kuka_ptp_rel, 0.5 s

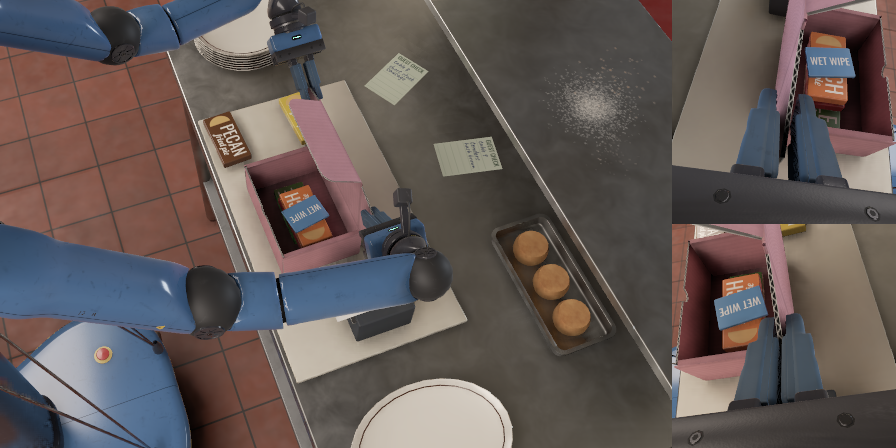R joints 11 44 49 55 -100 85, 666 -143 204, 0 82 -57, 100 1 1, 6. L joints 11 42 51 55 -100 86, 664 143 203, 2 -82 -57, -100 -1 -2, 13. Torso joints 830. Base. Camera 324 -723 1327, 22 45 -86, 93 -37 4

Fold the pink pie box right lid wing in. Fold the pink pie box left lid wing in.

R: PTP_REL {A1 0.22, A2 -3.51, A3 6.46, A4 0.51, A5 1.06, A6 4.33}
R: GRIP(0.1)
L: PTP_REL {A1 0.20, A2 -3.33, A3 6.25, A4 0.41, A5 1.04, A6 4.33}
L: GRIP(0.0)
